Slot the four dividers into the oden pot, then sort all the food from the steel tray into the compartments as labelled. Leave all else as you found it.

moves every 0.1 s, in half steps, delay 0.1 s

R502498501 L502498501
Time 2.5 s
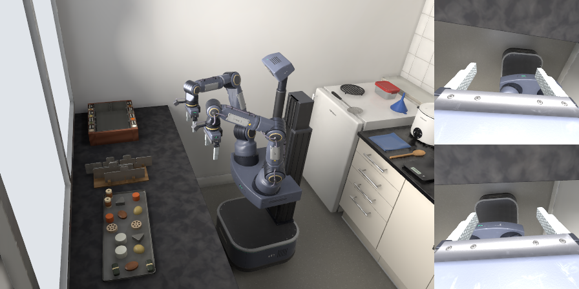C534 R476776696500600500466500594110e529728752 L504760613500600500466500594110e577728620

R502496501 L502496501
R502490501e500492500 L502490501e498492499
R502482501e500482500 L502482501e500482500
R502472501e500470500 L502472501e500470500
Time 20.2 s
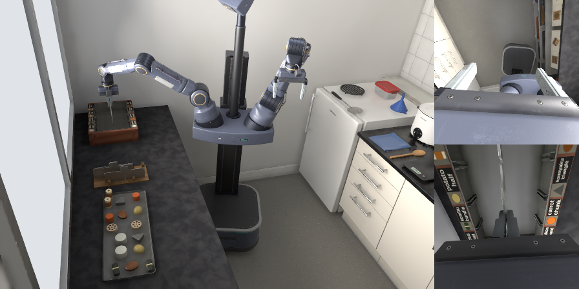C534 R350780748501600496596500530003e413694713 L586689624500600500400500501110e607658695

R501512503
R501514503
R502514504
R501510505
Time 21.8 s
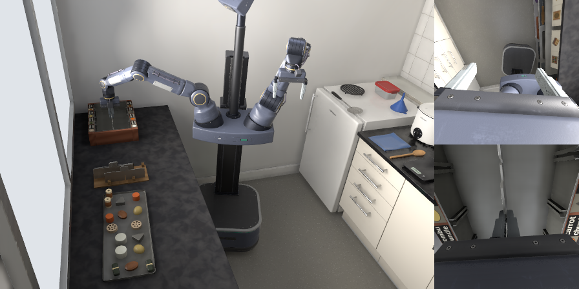C534 R350799748500600500596500529003e408703712 L586689624500600500400500501110e607658695

hold
R502498501500500500511
hold
hold
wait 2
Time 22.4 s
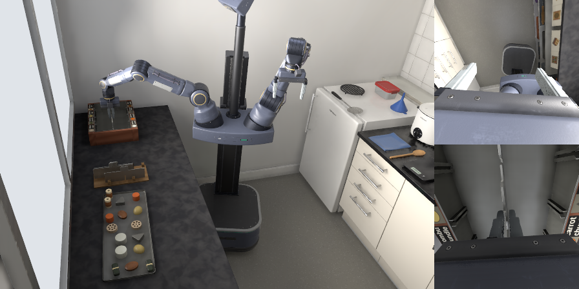C534 R350799748500600500596500529014e408703712 L586689624500600500400500501110e607658695

hold
R502496501
R503478502
R503456502
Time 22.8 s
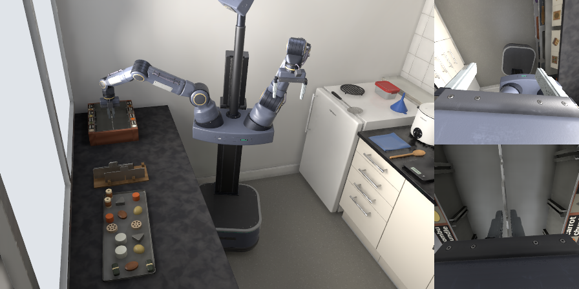C534 R350798748501600500596500529014e408702712 L586689624500600500400500501110e607658695

R503434499
R505424491500496500500
R515432462500486500500
R526456430500474500500
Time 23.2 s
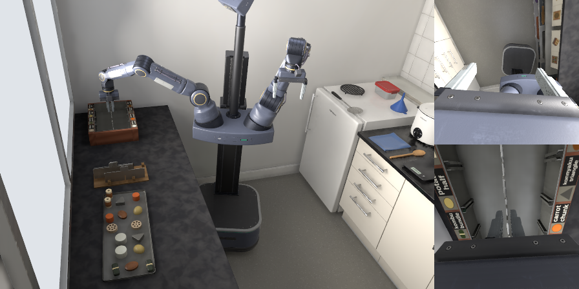C534 R351784746500600500594500533014e413693710 L586689625500600500400500501110e607658695

R536476396500464500500
R543490381500458500500
R548498373500456500500
R549498371500456500500
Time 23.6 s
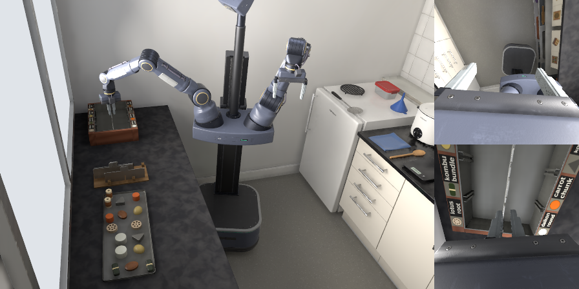C534 R359781723500600500582500558014e423682701 L586689624500600500400500501110e607658695

R548498373500456500500
R547498375498456499500
R547498375498454499500
R546498372500454500500
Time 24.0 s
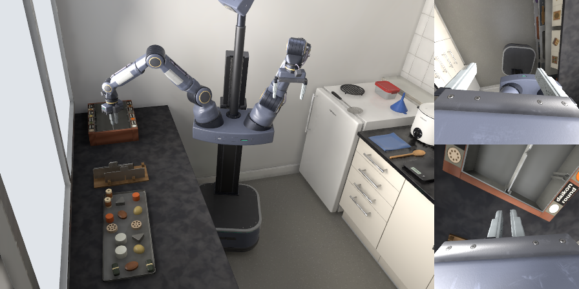C534 R369781696500600500559500581014e432675695 L586689624500600500400500501110e606658695

R547498375500456500500
R547498375500456500500
R548498373498456499500
R547498375498456499500
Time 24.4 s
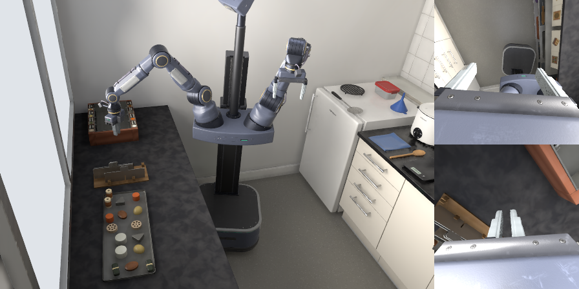C534 R379781669500600500530500595014e437674688 L586689624500600500400500501110e607658695

R546498376500456500500
R545498374500456500500
R547498375500456500500
R548500373498456499500
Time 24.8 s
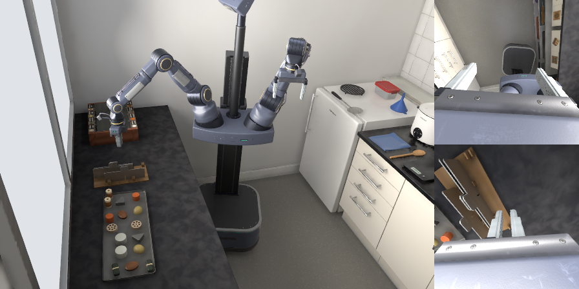C534 R388781643500600501499499600014e440676679 L586689624500600500400500501110e607658695

R545504378498458499500
R538512393500462500500
R528522426499472502500
R516528463497486501500
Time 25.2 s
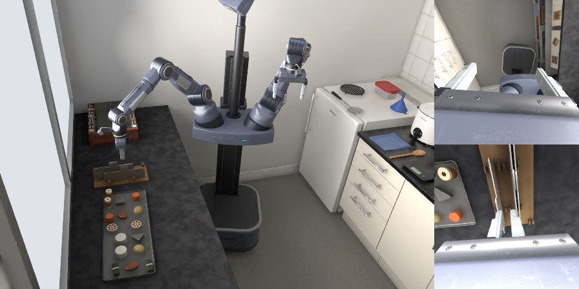C534 R396784622500600501473499596014e442683669 L586690624500600500400500501110e607658695

R505520487
R501506498
R501498503500500500500
hold
R501498503
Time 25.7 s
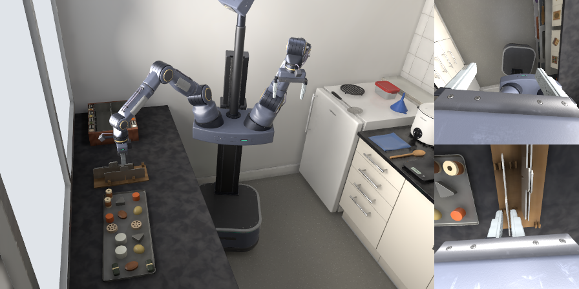C534 R397787620500600500470500596014e442684668 L586689624500600500400500501110e607658695

hold
hold
hold
R501498503
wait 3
R501512503
R502526501
R502536501
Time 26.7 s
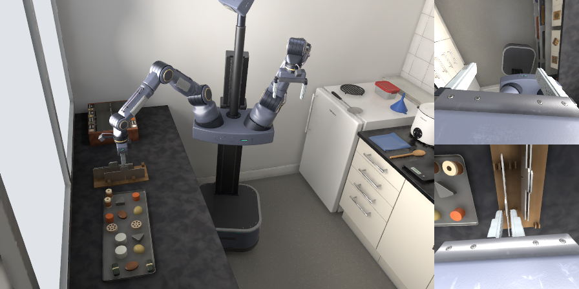C534 R397789620500600500471500596014e441686667 L586689624500600500400500501110e607658695

R501534503
R501534503
R501528503
R502516501
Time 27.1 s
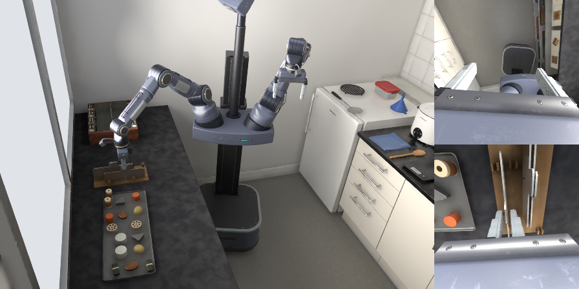C534 R397796620500600500471500596014e439690665 L586689624500600500400500501110e607658695

hold
hold
R502498501500500500486
hold
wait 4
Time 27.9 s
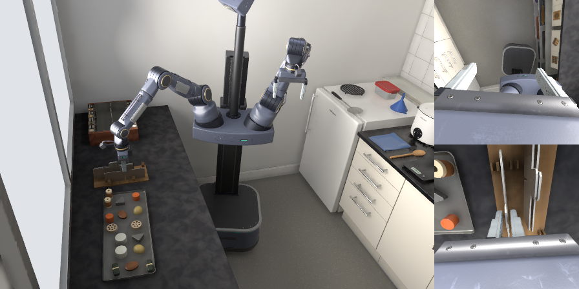C534 R397798620500600500471500596014e439690664 L586689624500600500400500501110e607658695

hold
hold
hold
hold
R501478503
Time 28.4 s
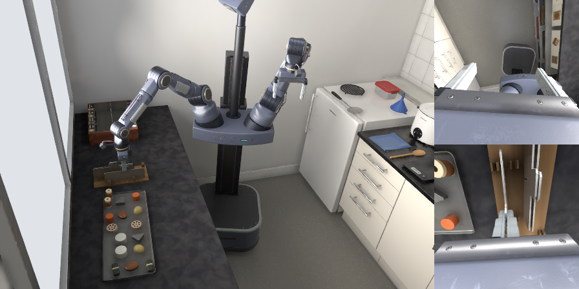C534 R397798620500600500471500596002e439690664 L586689624500600500400500501110e607658695

R501456503
R502428501
R503412502
R501394503
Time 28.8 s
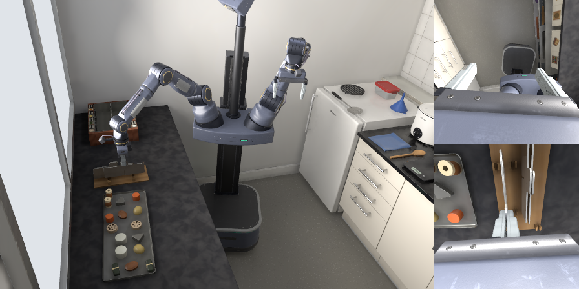C534 R397785620500600500470500596002e442684668 L586689624500600500400500501110e607658695

R500390504
R494412522
R488444546
R474470582
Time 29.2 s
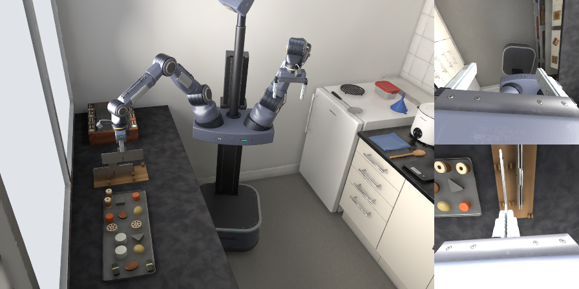C534 R395768624500600500471500596002e444676676 L586689624500600500400500501110e607658695

R462488610501500498500
R456498629
R458500630
R458498633501500498500
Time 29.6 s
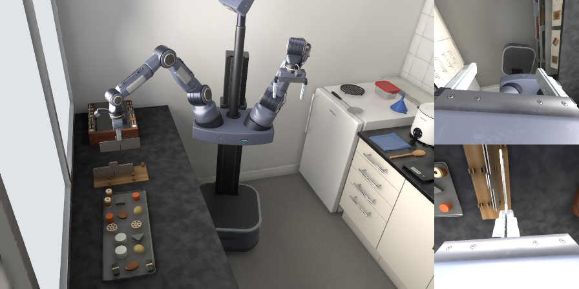C534 R386767648501600500471500596002e442670688 L586689624500600500400500501110e607658695

R459498628
R457498632
R459500628
R457498632501500498500
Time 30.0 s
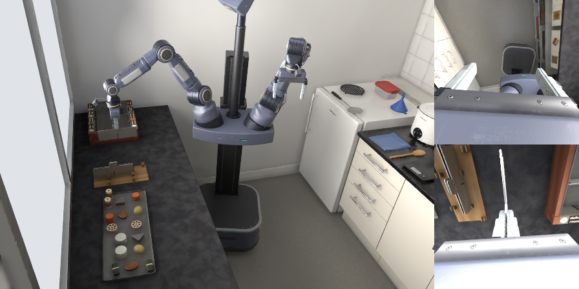C534 R377767675502600500470500596002e440669697 L586689624500600500400500501110e607658695

R459498628
R458498630
R458500630
R457500632501500498500
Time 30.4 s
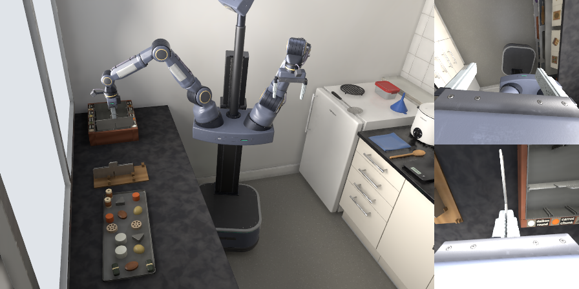C534 R368767701503600501470500596002e435671702 L586689624500600500400500501110e607658695

R457498632
R457498632
R457498632
R459500628
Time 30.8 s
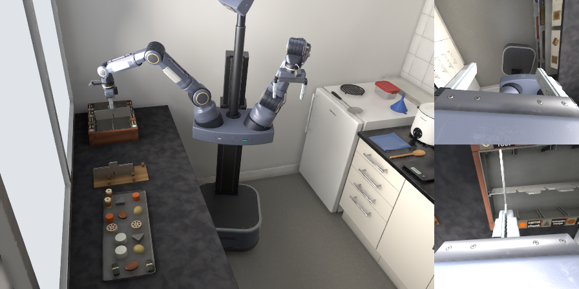C534 R358767727504600501470500595002e425678708 L586689624500600500400500501110e607658695

R458500633501500498500
R458498630
R458500630
R463506617502500501500
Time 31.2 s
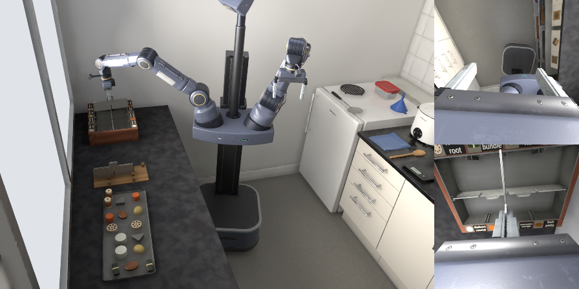C534 R348767754505600501470501595002e414691720 L586689624500600500400500501110e607658695

R469514602
R479524564
R491530532
R498522508
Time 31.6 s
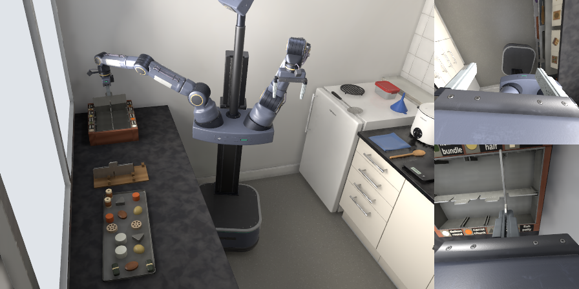C534 R343772769505600502470500595002e409703731 L586689625500600500400500501110e607658695

hold
hold
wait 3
R501496498
hold
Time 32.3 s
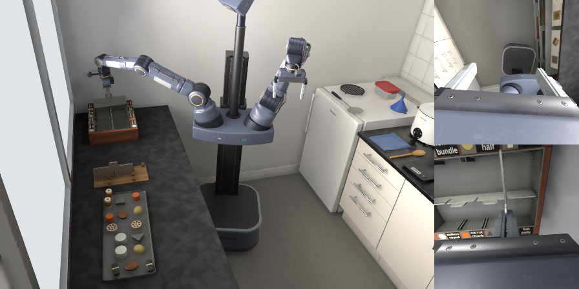C534 R343774769505600502470500596002e408703731 L586689625500600500400500501110e607658695

hold
hold
R503506502
R503516502
R503522502
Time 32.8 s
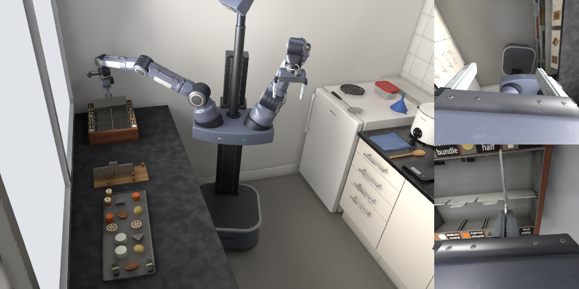C534 R343775769505600502470500596002e408704731 L586689624500600500400500501110e607658695

R500520500
R498514499
R497510498
R500510500499500502500
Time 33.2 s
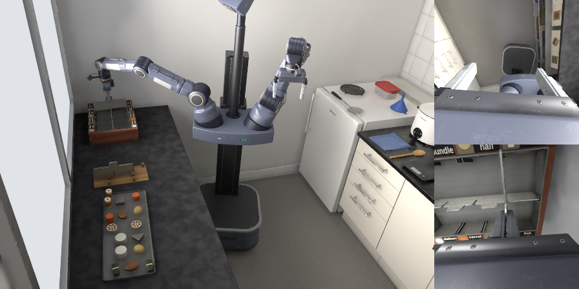C534 R343779769505600502470500595002e407706731 L586689624500600500400500501110e607658695

R503514502498500503500
R506522501499500506500
R506532501498500508500
R506542501
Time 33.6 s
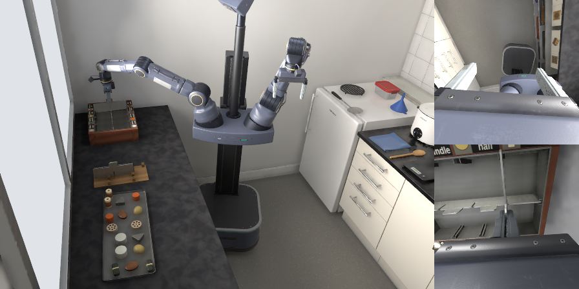C534 R343784769502600501470500595002e408705730 L586689624500600500400500501110e607658695

R505546503
R503540502
R502528501
R502518501
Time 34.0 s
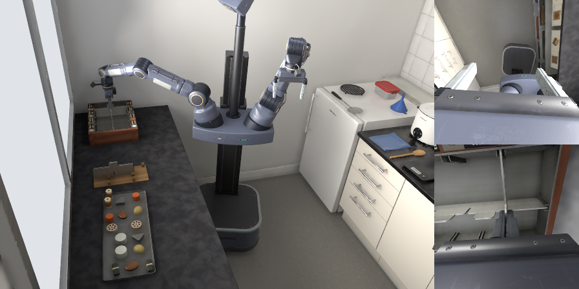C534 R344792769501600500470500596002e407708731 L586689624500600500400500501110e607658695

R502512501499500502500
hold
hold
hold
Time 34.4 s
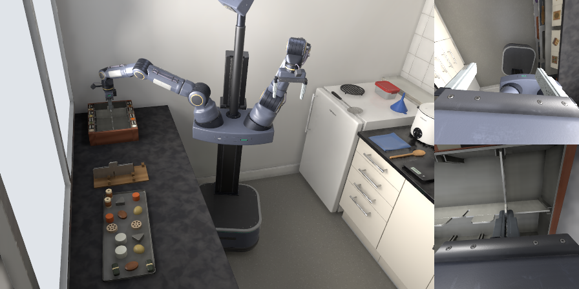C534 R344794769500600500471500596002e406709731 L586689624500600500400500501110e607658695

R502500501500500500512
hold
hold
hold
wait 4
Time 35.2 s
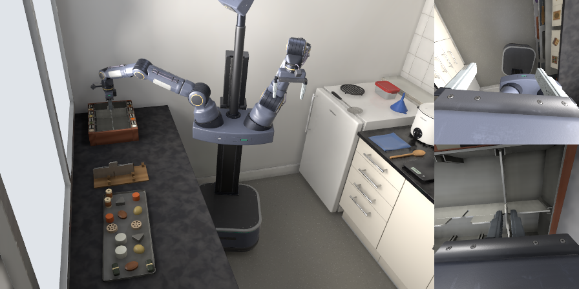C534 R344794769500600500471500596014e406709731 L586689625500600500400500501110e607658695

R503494499
R503476499
R503458499
R505444487500506500500
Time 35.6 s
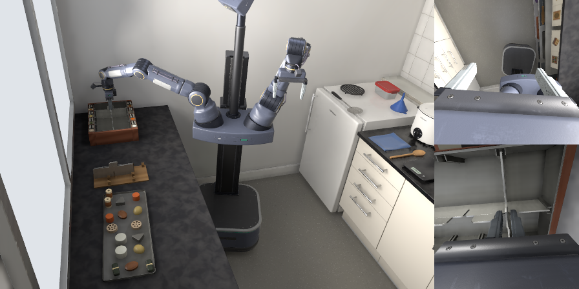C534 R344792769500600500470500596014e407706731 L586689624500600500400500501110e607658695

R511442469500512500538
R519454430500522500500
R528476399500532500500e524440422
R532490376500540500500
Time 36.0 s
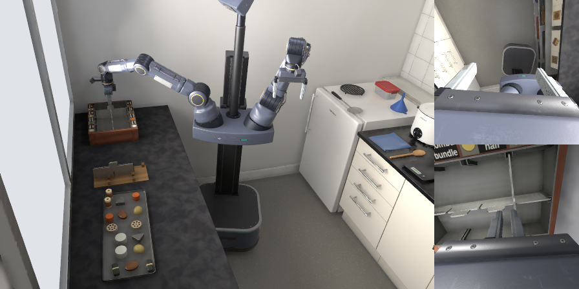C534 R346782759500600500482500598014e411695720 L586689625500600500400500501110e607658695

R534496372500542500500
R535498366500542500500
R536498369500542500500
R535498370500542500500
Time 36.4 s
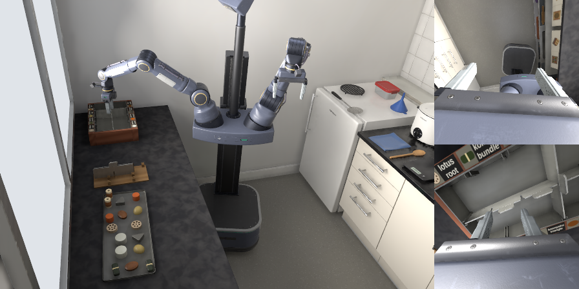C534 R354781732499600500511500599052e419685705 L586689624500600500400500501110e607658695

R535498370498544499500
R536498369498544499500
R536498369500544500500
R535496370500542500500
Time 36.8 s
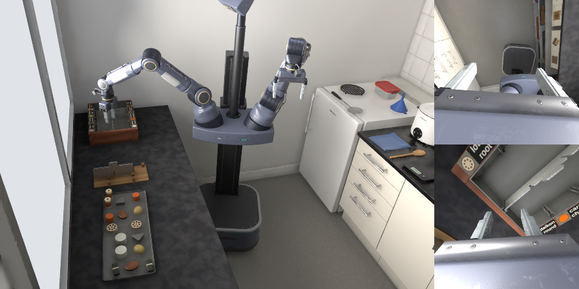C534 R361781705500600500541500591052e427680693 L586689624500600500400500501110e607658695

R536498369498544499500
R534498372498544499500
R536498369500544500500
R534498372500542500500
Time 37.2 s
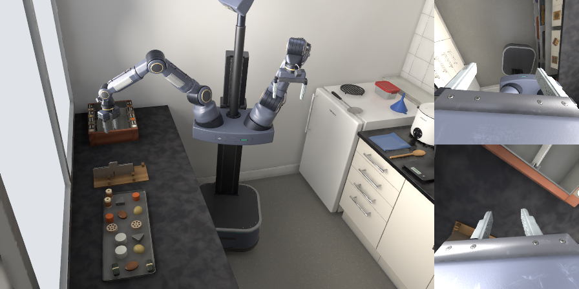C534 R368781677500600500567500574052e434680681 L586689624500600500400500501110e607658695

R536498369500542500500
R536498369500544500500
R536500369499544502500
R534506376497542501500e531538435
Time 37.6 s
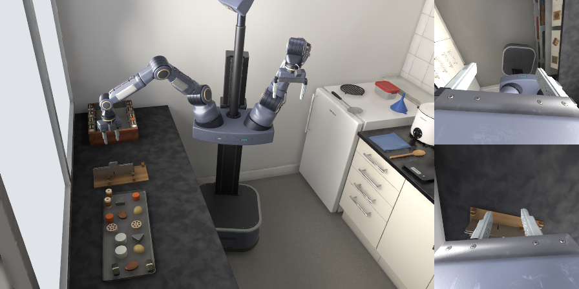C534 R376781650500600501586500551052e441684668 L586689624500600500400500501110e607658695

R529514392498536499500
R520524424500524500500
R511530460500514500500
R504520489
